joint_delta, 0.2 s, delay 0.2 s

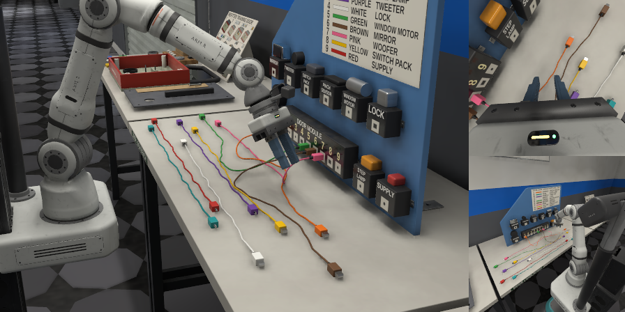R joints 27 15 105 -25 34 45, 553 -314 115, 30 -42 -86, -81 -58 0, 30. Torso joints 365. Base. Camera 36 -1516 604, 29 90 -34, 95 -31 -1

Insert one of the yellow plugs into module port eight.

R562531475440539646500 B500500500
